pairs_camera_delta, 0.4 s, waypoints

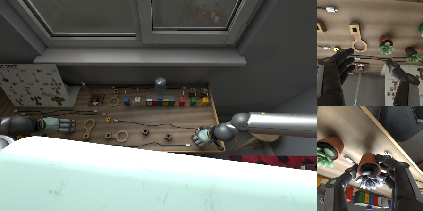R 233 185 726, -17 32 93, -70 62 -34, 46, tips 0 -35 145, 23 20 146, 0 30 146, -23 21 146. L -516 111 680, 1 16 99, -100 0 1, 77, tips 0 48 145, 23 -46 147, 0 -46 146, -23 -45 147. Base. Camera 1553, 0 -48 -87

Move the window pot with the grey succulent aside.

R: position x=+75 y=+34 z=-10 rotation rx=-0.2 ry=-0.1 rz=+0.0 grip=-15 thumb thumb_x=+0 thumb_y=+11 thumb_z=-2 index index_x=+0 index_y=-6 index_z=-2 middle middle_x=+0 middle_y=-6 middle_z=-1 ring ring_x=+0 ring_y=-6 ring_z=-2 | L: position x=+1 y=+0 z=-1 thumb thumb_x=+0 thumb_y=+0 thumb_z=+0 index index_x=+0 index_y=+0 index_z=+0 middle middle_x=+0 middle_y=-1 middle_z=+0 ring ring_x=+0 ring_y=+0 ring_z=+0 | base forward=+0 left=+0 turn_left=+0.0
